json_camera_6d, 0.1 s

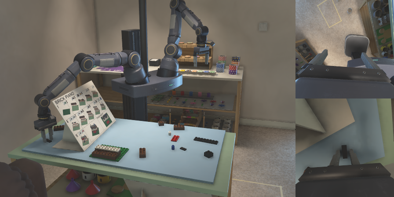R -557 225 1599, 3 95 31, -63 26 -74, 30. L 374 -243 2011, 3 95 31, -76 22 -61, 110. Base. Camera 719, -3 -95 -31
{"right": {"position": [-0.557, 0.225, 1.599], "rotation": [0.780, 0.172, -0.602, -0.626, 0.258, -0.736], "gripper": 0.030}, "left": {"position": [0.374, -0.243, 2.011], "rotation": [0.648, 0.219, -0.729, -0.761, 0.222, -0.610], "gripper": 0.110}, "base": [0.000, 0.000, 0.000]}

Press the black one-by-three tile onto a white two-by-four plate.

{"right": {"position": [-0.557, 0.225, 1.599], "rotation": [0.780, 0.172, -0.602, -0.626, 0.256, -0.737], "gripper": 0.010}, "left": {"position": [0.374, -0.243, 2.011], "rotation": [0.648, 0.221, -0.729, -0.761, 0.221, -0.610], "gripper": 0.110}, "base": [0.000, 0.000, 0.000]}
